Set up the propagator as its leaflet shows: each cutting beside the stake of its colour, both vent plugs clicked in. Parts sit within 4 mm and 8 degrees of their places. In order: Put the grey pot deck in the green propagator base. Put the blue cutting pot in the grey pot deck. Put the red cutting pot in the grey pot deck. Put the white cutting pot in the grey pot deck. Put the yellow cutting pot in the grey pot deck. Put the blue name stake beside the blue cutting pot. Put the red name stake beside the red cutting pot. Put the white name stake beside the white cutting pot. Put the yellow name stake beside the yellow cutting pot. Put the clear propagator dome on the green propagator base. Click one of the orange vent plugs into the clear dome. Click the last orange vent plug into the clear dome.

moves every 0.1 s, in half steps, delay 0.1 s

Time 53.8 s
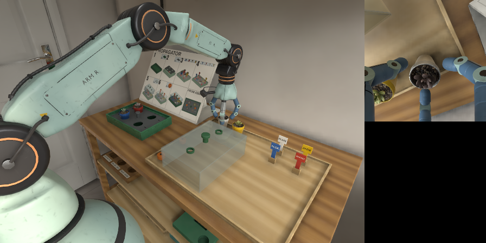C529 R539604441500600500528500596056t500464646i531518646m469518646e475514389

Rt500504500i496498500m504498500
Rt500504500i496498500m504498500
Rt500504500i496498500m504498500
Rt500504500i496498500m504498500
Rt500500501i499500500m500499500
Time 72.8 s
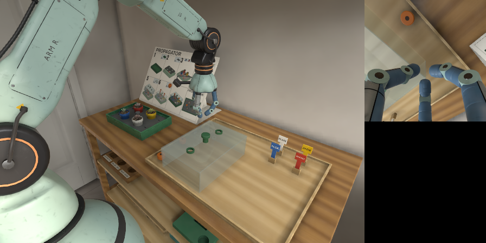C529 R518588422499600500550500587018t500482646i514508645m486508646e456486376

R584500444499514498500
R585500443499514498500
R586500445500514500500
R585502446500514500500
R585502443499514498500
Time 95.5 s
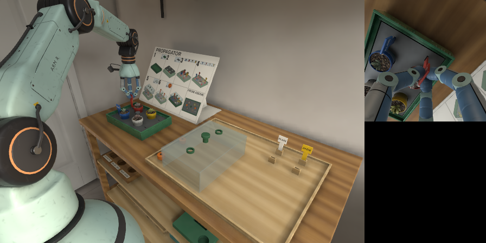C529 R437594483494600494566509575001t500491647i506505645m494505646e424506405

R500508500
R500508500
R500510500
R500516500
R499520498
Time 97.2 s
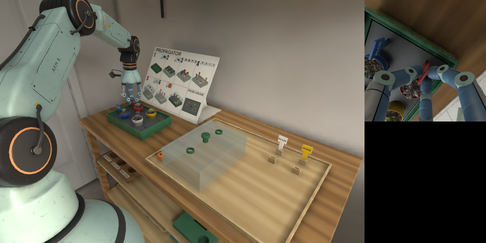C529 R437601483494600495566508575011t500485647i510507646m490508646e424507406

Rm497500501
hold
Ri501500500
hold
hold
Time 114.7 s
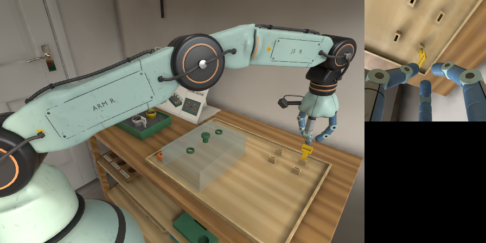C529 R594590383512599504569489571022t500481647i516509646m484510647e503526356

R497524499
R499530498
R500534500
R500528500
R500518500
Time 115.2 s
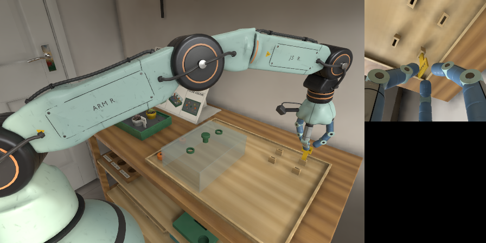C529 R594597383512599504569489571022t500481647i516509646m484510647e503527357

R500508500
R500504500
hold
hold
Rt500505500i496498500m504497500
hold
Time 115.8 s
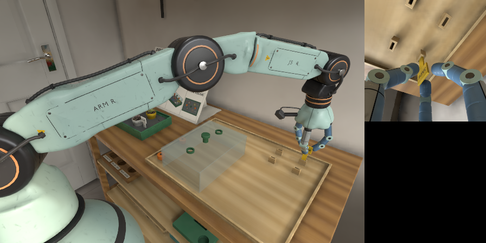C529 R594599383512599504569489571022t500481647i516509646m484510647e503527357

Rt500506500m504497500
Rt500506500i496498500m505497500
Rt500505500i496498500m505497500
Rt500506500m505497500
Rt500500499i496497500m501499499
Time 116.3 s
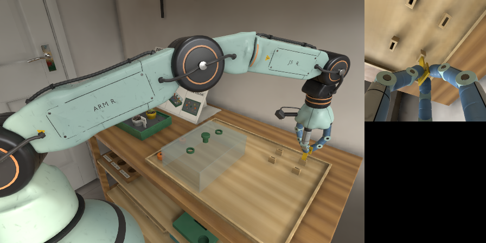C529 R594599383512599504569489571008t500489647i511507647m490506647e503527357

Ri496497500
Ri495496500
Ri495496499
Rt500504499i497498498m504498499
Rt500508497i494496495m508495496
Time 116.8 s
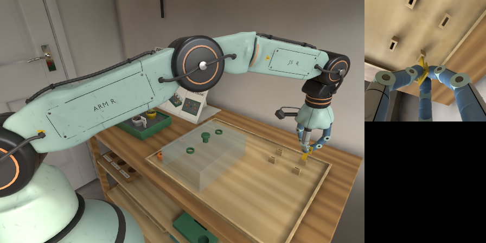C529 R594599383512599504569489571005t500488647i507505648m490506647e503527357

Rt500511495i490494493m512492493
Ri489492493
R500498500t500510495i489492493
R500492500
R502484499i490492493
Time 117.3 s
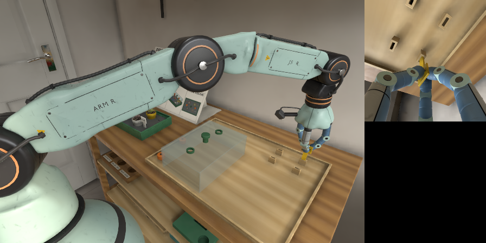C529 R594599383512599504569489571001t500490646i506504646m493505646e503527357

R502478499
R500474500
R498476501
R500482500
R500490500
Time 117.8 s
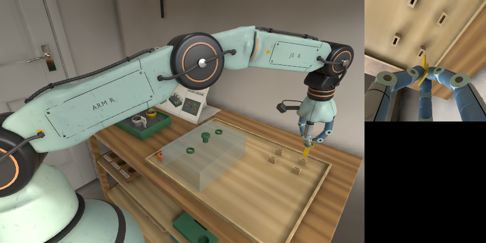C529 R594593383512599504569489571001t500490646i506504646m493505646e503525357

R500498500
hold
hold
R496476502
R488452508t500511494i491492493m509492494
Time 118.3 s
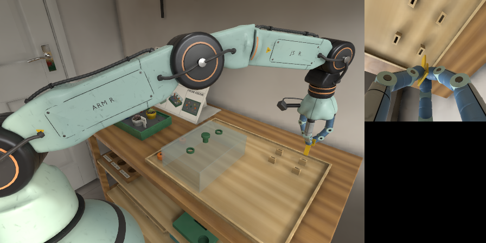C529 R593592383511599504570489571001t500490646i506504646m493505646e503526356

R465438520
R442436532
R424446541498500501500
R415464548
R411480550
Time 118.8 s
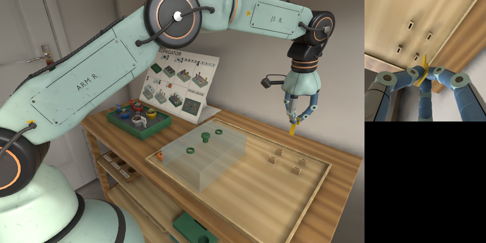C529 R577576393512599503569489571001t500490646i506504646m493504646e488503362

R409488551497500504500
R409494551
R409498551
R409500551499498503500i492491494m508491494
R408498553497498504500
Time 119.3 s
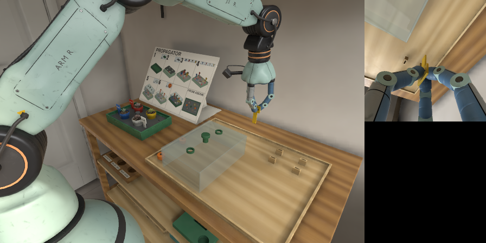C529 R554574405511599502569491571000t500490646i506504646m493504646e473491367

R408498553
R406500553497500504500
R407500552
R409500551499498503500
R409500551497498504500
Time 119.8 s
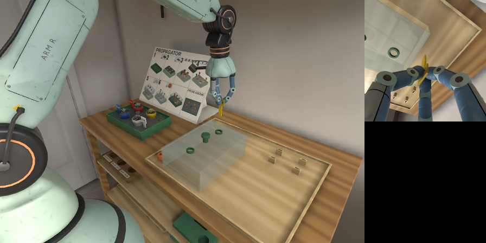C529 R526574421509600500569494572001t500490646i506504646m493504646e455483373

R407500552
R410500553
R407500552499498503500
R407500552
R409502551498500501500
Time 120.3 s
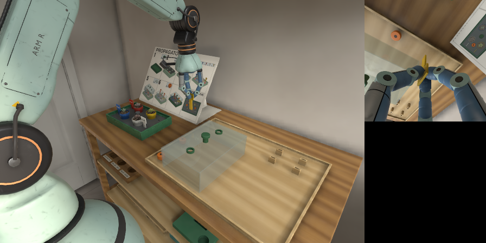C529 R500574436508600499568496573001t500490646i506504646m493504646e441480377

R409510551496500502500
R410520553
R415534550499498503500
R423546544
R442558532t500512494i493491495
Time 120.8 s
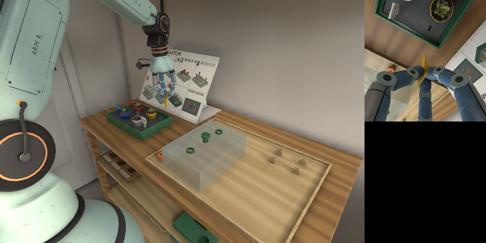C529 R477582450507600496567498574001t500490646i506504646m493504646e433483384

R463560519
R480552510
R493538504
R498520501
R500506500
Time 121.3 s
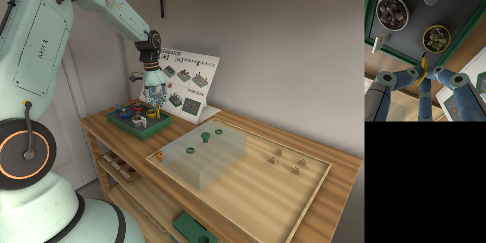C529 R471594453507600496567498574001t500490647i506503646m493504646e432487389

R500500500
hold
Rm507492495
R500502500
R499506498
R499506498
R500506500
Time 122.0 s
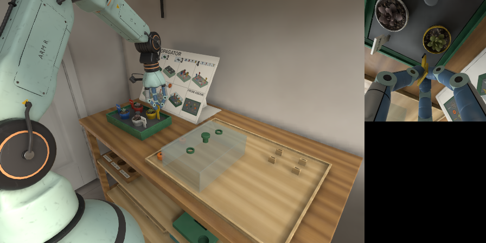C529 R471595453506600497567498574001t500490647i506503646m493504646e432487389

R500508500
R500510500
R500516500499500503500
R502520499
R503520501501500502500
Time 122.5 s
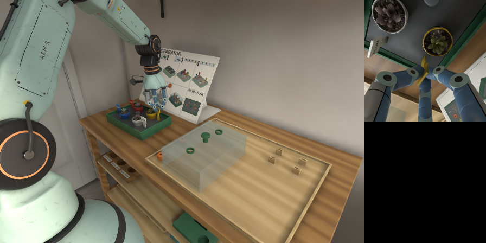C529 R471597453506600497567499574001t500490647i506503646m493504646e433488390

R502516499502500504500
R502508499
hold
Rt500513493i494491495m506492495
hold
Rt500510495i495494497m505494497
Rt500503499i498498499m502498499
Rt500499500i501500500m499501500
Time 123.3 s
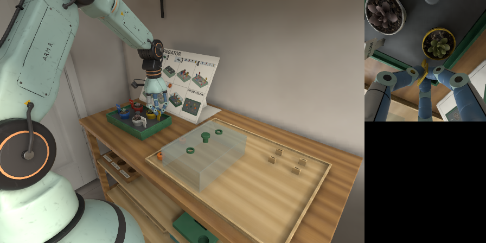C529 R472600453504600497567499574001t500489647i506504647m493504646e434490391

Rt500497500i503501500m497501500
Rt500495500i505502500m495502500
Rt500494499i508504499m494503500
Rt500496499i507504500
Rt500499499i504503500
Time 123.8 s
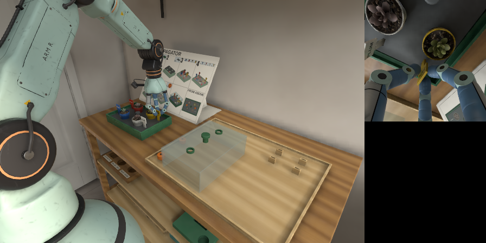C529 R471601453504600497567499574013t500483647i512507646m488507646e434490391

Rt500501500
hold
hold
R500474500t500488500i511506500m489507500
R503448496
R514432479t500490500
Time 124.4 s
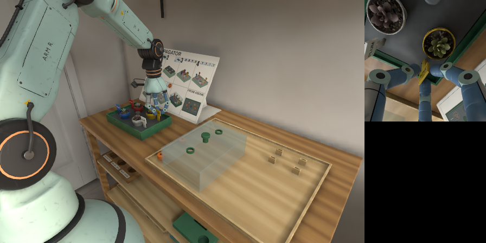C529 R472597453504600497567499574028t500477646i519511646m482511646e433487389

R530428458
R544440437498498501500
R555460423499496503500
R559478418501496502500
R560488415501496502500
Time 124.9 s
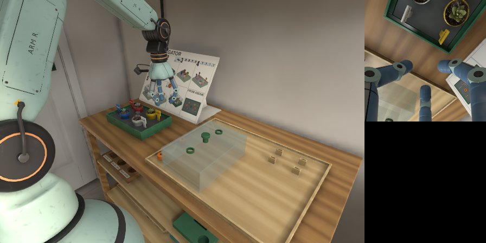C529 R481582439503600498566500575042t500471646i525515646m475515646e434479378

R561494413499496503500
R562496415500494500500
R562500415500494500500
R561502413499496503500
R560502415501496502500
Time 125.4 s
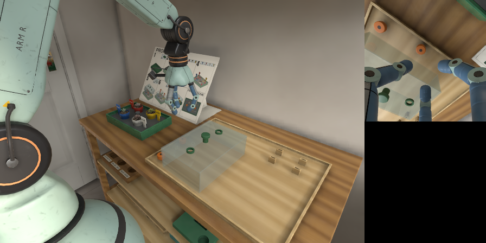C529 R498580415501600500562500578042t500471646i525515646m475515646e439474368

R560504415500496500500
R553506424500496500500
R546508436
R535510453
R520512469
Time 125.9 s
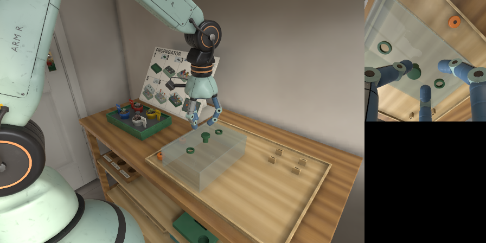C529 R514582392500600501560499580042t500471646i525515646m475515646e448473360

R511508486
hold
R500500500
hold
hold
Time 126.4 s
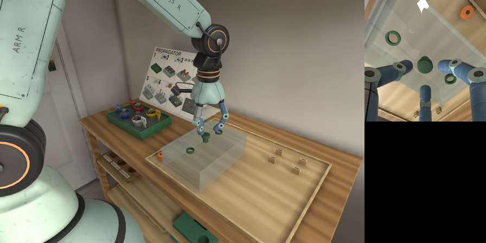C529 R515583389500600500560500580042t500471646i525515646m475515646e449473360

hold
R501512502
R501526502
R501534502
R500534500
R500526500
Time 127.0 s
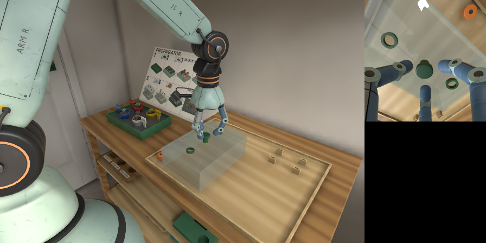C529 R516589390500600500560500580042t500471647i525515646m475515646e452475362

R500520500
R500512500
hold
hold
hold
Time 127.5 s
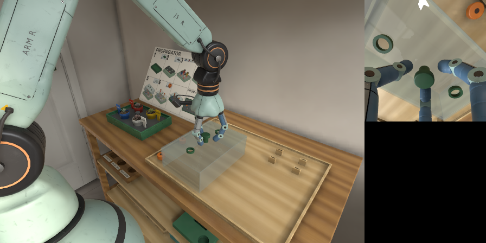C529 R516593390500600500560500580042t500471646i525515646m475515646e453476363

Rt500505500i496498500m503498500
hold
Rt500505500i496498500m503498500
Rt500505500i496498500m503498500
Rt500505500i496498500m503498500
Rt500505500i496497500m503498500
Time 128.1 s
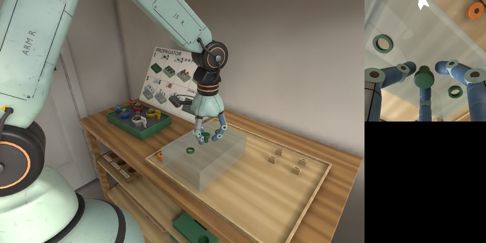C529 R516593390500600500560500580032t500477647i521512646m478513646e453476363

Rt500505500i496497500m503498500
Rt500501500i496497500m503498500
Rt500499500i496498500m503498500
Ri496498500m504498500
Ri496498500m504498500
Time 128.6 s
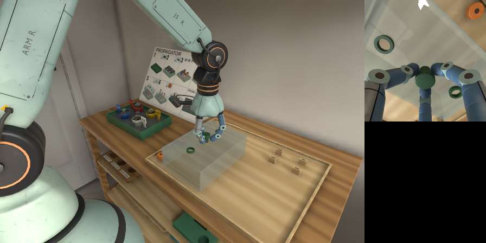C529 R516593390500600500560500580021t500481647i515509647m483510646e453476363

Ri495497500m504498500
Ri500500499m504498501
Rt500501500i498499499m500499500
Rt500506497i492495495m507496496
Rt500511496i486492493m512493493
R500496500t500509496i488493494m510494494
R500488500t500509496i487493493m512493493
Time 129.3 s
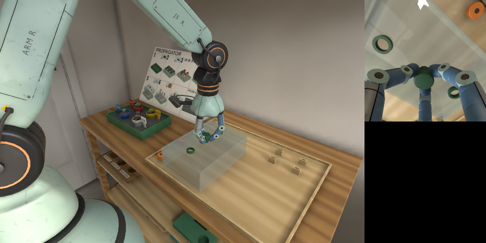C529 R516593390500600500560500580014t500483646i511506646m487507646e453476363

R500482500t500510495i485492491m514492491
R499476498
R499476498
R500480500t500510495i484491490m515492491
R500486500t500512495i482490489m517491490
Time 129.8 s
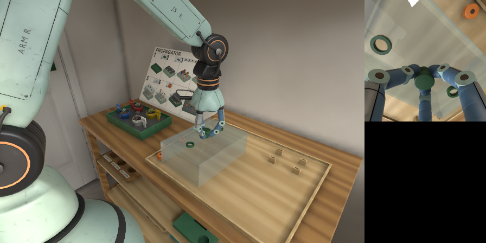C529 R516588389500600500560500580013t500484645i511506646m488507646e451475361

R500492500t500513494i480489487m519490488
Rt500514493i479488486m520489487
hold
hold
R496476505
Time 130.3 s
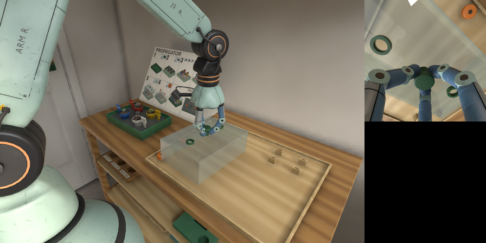C529 R516586390500600500560500580012t500484645i510506646m488507646e450474361

R487450514
R467440532500508500500
R450442552498518501500
R440456562498528501500
R440474562499534498500
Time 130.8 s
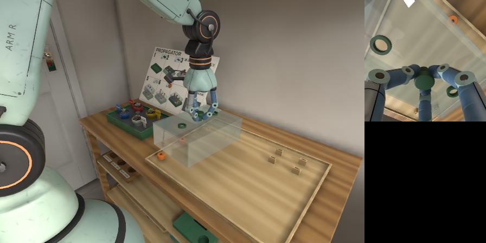C529 R507573398500600500567500574012t500484645i510506646m488507646e439471360

R442486559499536498500
R445492555500538500500
R449496550502538499500
R451496550502536499500
R453498549502536499500
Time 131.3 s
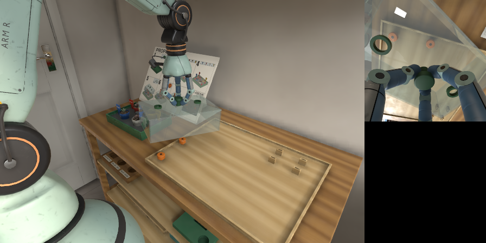C529 R492571414502600499589499546012t500484645i510506646m488507646e432470363

R454498550502538499500
R455498548502538499500
R452500547500538500500
R452500547500536500500m520490487
R455498548501536497500
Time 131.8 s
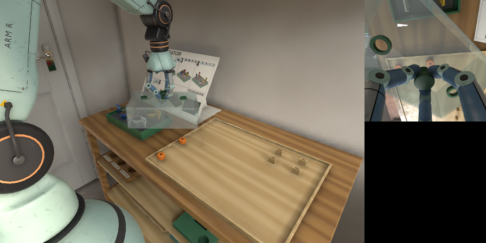C529 R479571428503600498599497511012t500484645i510506646m488507646e428472367

R453498549501538497500
R451500550502538499500
R449500550502538499500
R448500551502536499500
R445500555502536499500
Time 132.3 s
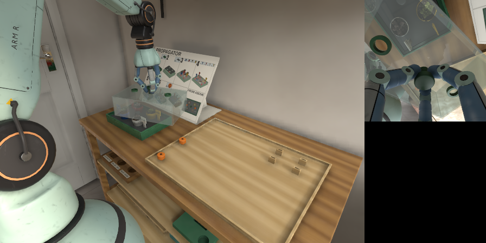C529 R465571442504600498597495476012t500484645i510506646m488507646e425475373

R441502561504536498500
R441504561504532498500
R445508555502528499500
R460510541500516500500
R475510526t499513494i479488485m520491487
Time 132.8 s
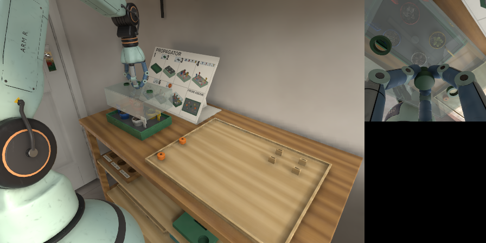C529 R450572458505600498585494448012t500484645i510506646m488507646e421481382

R488506513
hold
R500500500
hold
hold
hold
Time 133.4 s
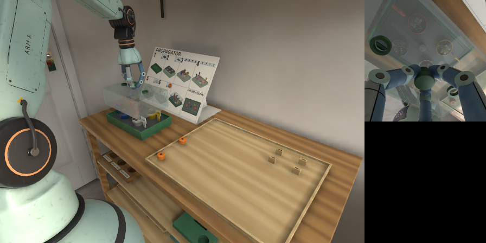C529 R448574460505600498585495448012t500484645i510506646m488507646e421482383

R499498498
hold
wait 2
R500506500
R499516498501502497500
R499524498
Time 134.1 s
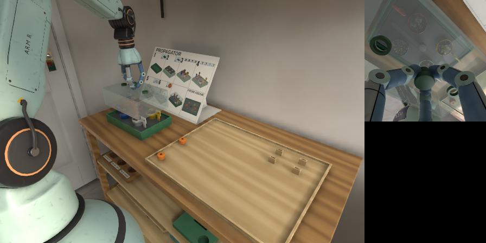C529 R448575460505600498585494448012t500484645i510506646m488507646e421482384

R500530500
R500538500
R500540500t499513494i478488484m520491488
R499530498
R499520498
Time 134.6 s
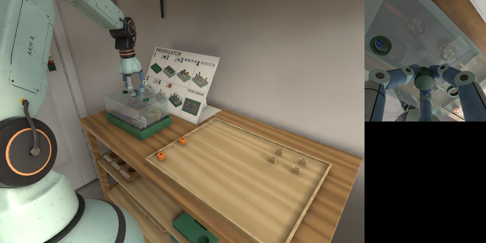C529 R448584460506600498585494447012t500484645i510506646m488507646e421484387

R500514500
R500514500
hold
hold
hold
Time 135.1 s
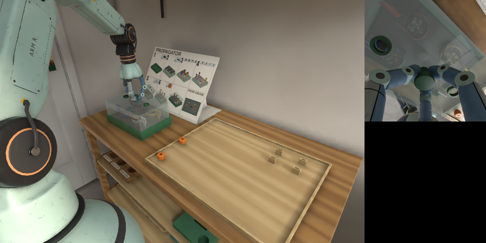C529 R448588460506600498585494447013t500484645i511507646m487508646e421485387

R500502500t500506497i488494493m511495494
Rt500499500i499500500m501500500
Rt500498500i502501500m498501500
Rt500496500i503502500m497502500
Rt500493500i509505500m493504500
Rt500491501i510505500m492504500
Rt500490502i507503501m494503501
R500500500t500492502
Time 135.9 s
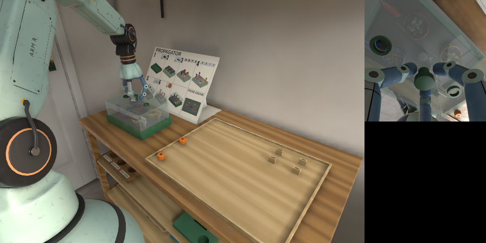C529 R448588460506600498585494447030t500477645i519512646m480512646e422485387

Rt500493502
hold
hold
R500480500t500493502i502501500m499501500
R502460495
R516458465500494500500t500502500
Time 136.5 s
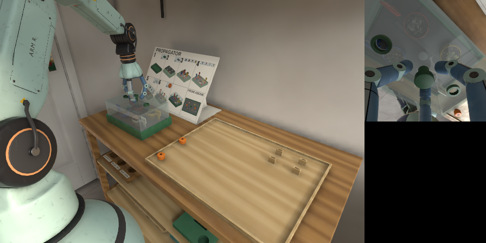C529 R448586460506600498585494447038t500469647i521512647m478513647e421484387

R533470434500484500500t500506499m499500500
R541484414499478503500t500506499
R541492409497474504500
R542496411497472504500
R543498408499470503500
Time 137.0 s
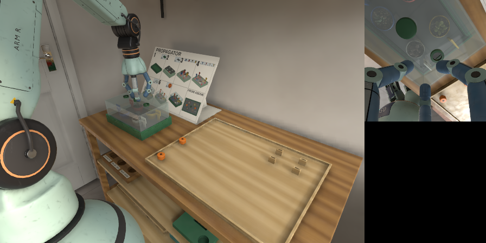C529 R456579442505600499592495461037t500473647i523513647m477513647e422475373

R541500409499468503500
R542502411499468503500
R543506408499468503500
R543512408499468503500
R541524414498470501500
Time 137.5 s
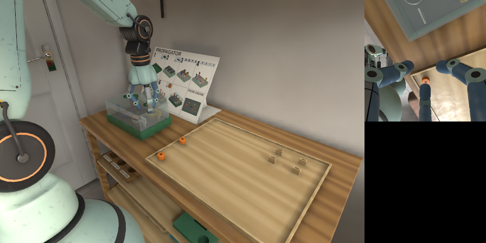C529 R469580414502600501600499493037t500473647i523513647m477513647e422468358

R538538420498474501500
R533556429498478501500
R527568443498484501500
R518570461498492501500
R511566477
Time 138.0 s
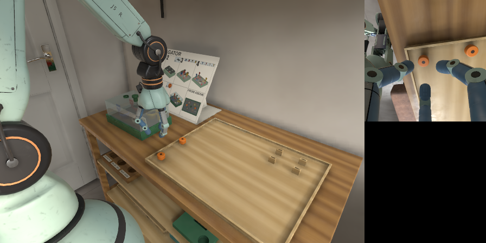C529 R478594395499600500599501514037t500473647i523513647m477513647e430469360

R505552488
R503536496
R500518500
hold
hold
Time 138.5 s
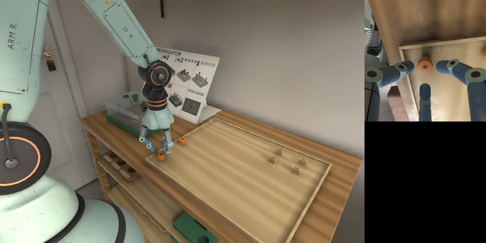C529 R479604393499600500599501514037t500473647i523513647m477513647e435472365

hold
R500516500
R500530500
R500532500
R500524500
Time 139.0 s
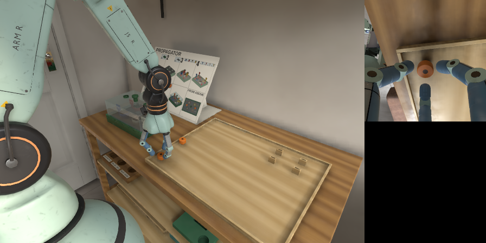C529 R479609393500600500599500514037t500473647i523513647m477513647e438474368

R499514498
hold
hold
hold
Rt500506500i495497500m505497500
hold
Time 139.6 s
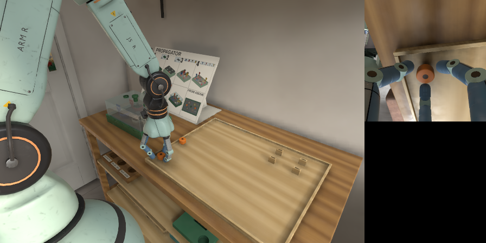C529 R479611392500600500599500514035t500474647i522513647m478513647e439475369

Rt500506500i495497500m505497500
Rt500506500i495497500m505497500
Rt500506500i495497500m505497500
Rt500501500i497498500m505497500
Rt500508496i489494494m510494494
